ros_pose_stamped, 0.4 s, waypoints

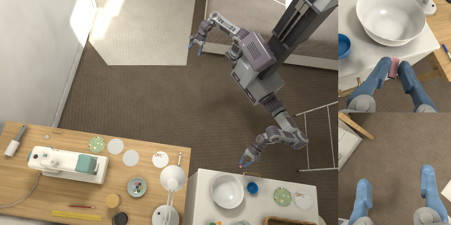R 289 -350 287, 45 18 -87, 29 -96 -5, 72. L 428 425 227, 75 30 -59, 38 -93 0, 10. Base. Camera 936 356 1570, -20 -29 -93, -87 50 3
right_pose: {position: {x: 0.2891, y: -0.3503, z: 0.2865}, orientation: {x: -0.959, y: -0.134, z: -0.244, w: 0.059}}
right_gripper: {position: 0.0720}
left_pose: {position: {x: 0.4285, y: 0.4245, z: 0.2265}, orientation: {x: -0.876, y: -0.171, z: -0.443, w: 0.088}}
left_gripper: {position: 0.0100}
base: {forward: 0.0000, left: 0.0000, turn_left: 0.000}

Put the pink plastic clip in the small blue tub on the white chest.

right_pose: {position: {x: 0.2895, y: -0.3508, z: 0.2867}, orientation: {x: -0.959, y: -0.134, z: -0.244, w: 0.059}}
left_pose: {position: {x: 0.4288, y: 0.4241, z: 0.2265}, orientation: {x: -0.876, y: -0.171, z: -0.443, w: 0.088}}
left_gripper: {position: 0.0072}
base: {forward: -0.0688, left: 0.0540, turn_left: 0.001}
